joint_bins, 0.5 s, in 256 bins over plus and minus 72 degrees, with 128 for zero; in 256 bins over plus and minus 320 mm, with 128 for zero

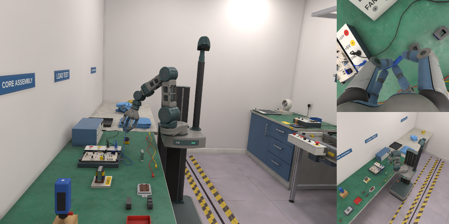R joints 33 101 -2 136 -18 33 135, 46 -373 132, 4 -32 -95, -19 93 -32, 3, tips 0 -12 159, 44 0 157, 0 10 157, -32 0 157. Torso joints 576. Base. Camera 1808 -324 607, -97 14 -18, 13 99 6

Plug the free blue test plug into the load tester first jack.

135 152 156 132 87 96 54 0 128 128 128 128 128 128 128 128 128 128 128 128 128 128 128 128
